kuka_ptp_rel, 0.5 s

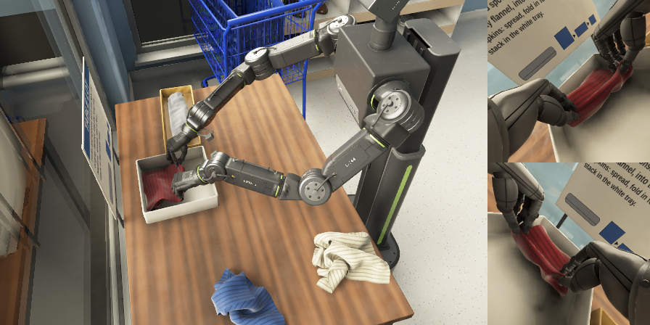R joints 65 18 -78 59 45 -33 37, 705 -49 868, 19 17 -97, 93 29 23, 0, tips 13 28 104, 20 40 105, 3 41 104, -11 38 102, -24 40 92. L joints 45 12 -37 66 22 -48 22, 698 75 869, 22 -15 -96, -95 18 -24, 0, tips 14 -32 105, 19 -43 106, 4 -44 106, -11 -40 103, -23 -40 92. Torso joints 734. Base. Camera 621 940 1906, -11 -67 -74, -98 19 -3

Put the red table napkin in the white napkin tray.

R: PTP_REL {A1 -0.78, A2 0.38, A3 -2.15, A4 1.56, A5 3.33, A6 -4.61, A7 -0.01}
L: PTP_REL {A1 -1.68, A2 -0.07, A3 -0.84, A4 0.76, A5 1.13, A6 -5.71, A7 0.45}
